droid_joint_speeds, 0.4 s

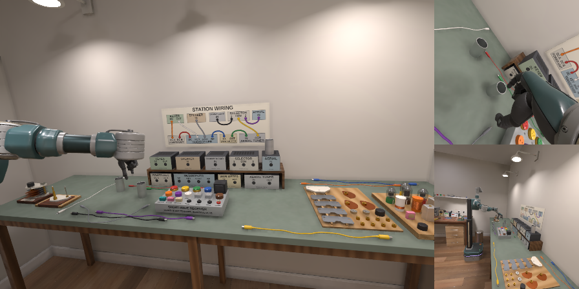R joints 70 64 -82 118 44 -63 46, 531 -209 167, 4 -16 -99, 97 25 0, 46, tips 15 5 121, 15 88 123, 6 43 74, -10 40 66, -22 39 59. Torso joints 771. Base. Camera -394 -911 529, 95 21 -21, 21 -98 -6

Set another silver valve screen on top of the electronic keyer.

[0.00, 0.01, 0.01, 0.00, -0.01, 0.00, -0.01, 0.52, 0.000, 0.000, 0.000, 0.000, 0.000, 0.000, 0.000, 0.000, 0.000, 0.000, 0.000, 0.000, 0.000, 0.000, 0.000, 0.000, 0.000, 0.000, 0.000]
